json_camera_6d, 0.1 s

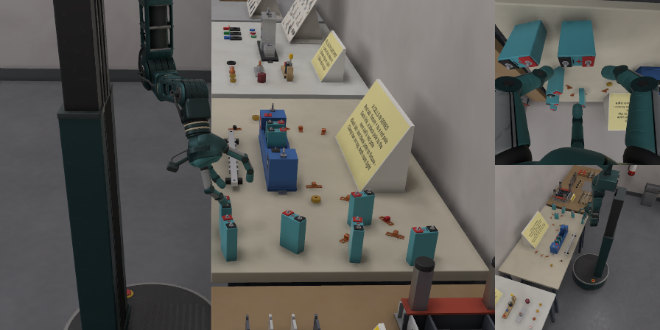R -41 53 1537, 49 76 42, 36 -62 70, 80, tips 0 -49 153, 42 24 153, -42 24 152. Base. Camera 856, 3 -90 -44
{"arm": {"position": [-0.041, 0.053, 1.537], "rotation": [-0.793, 0.191, 0.579, 0.358, -0.622, 0.696], "gripper": 0.080, "thumb": [0.000, -0.049, 0.153], "index": [0.042, 0.024, 0.153], "middle": [-0.042, 0.024, 0.152]}, "base": [0.000, 0.000, 0.000]}

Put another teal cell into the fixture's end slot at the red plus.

{"arm": {"position": [-0.040, 0.058, 1.539], "rotation": [-0.800, 0.194, 0.568, 0.352, -0.615, 0.706], "gripper": 0.080, "thumb": [0.000, -0.049, 0.153], "index": [0.042, 0.024, 0.153], "middle": [-0.042, 0.025, 0.152]}, "base": [0.000, 0.000, 0.000]}
